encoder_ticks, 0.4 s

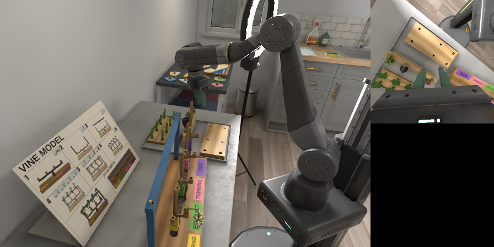R joints 54 37 67 -4 89 121, 288 -459 214, -19 15 -97, -7 98 17, 32. Torso joints 408. Base. Camera 742 434 692, -34 -79 -51, -93 37 4
2668,2467,2811,2003,3066,3427,32,408,0,0,2048

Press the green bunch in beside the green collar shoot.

2746,2665,2564,1943,3167,3680,32,408,0,0,2048
